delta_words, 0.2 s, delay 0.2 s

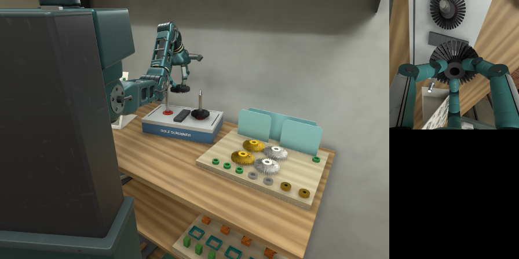R -67 315 1077, 1 100 -1, -57 0 -82, 29, tips 0 -22 151, 20 12 152, -20 12 152. Base. Camera 1366, 0 45 89, 100 0 0

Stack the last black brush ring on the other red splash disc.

R left 61 up 19 away 56 tipaway 1 ccw 9 close 15t500515493i481489490m521488489 B500500500
